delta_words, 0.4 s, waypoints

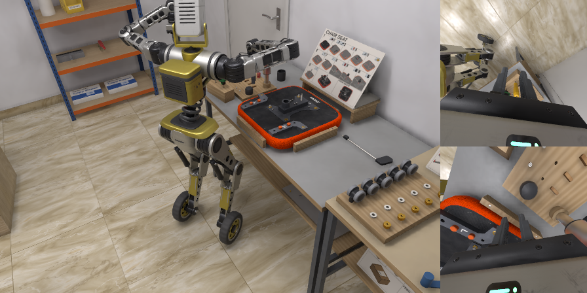R 121 988 1835, 0 100 -1, 20 1 98, 23. L -304 795 1983, 0 100 0, 39 0 92, 26. Base. Camera 1127, -4 62 78, 100 7 0

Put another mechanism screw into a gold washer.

R left 95 down 65 away 113 ccw 4 L right 0 B500500500
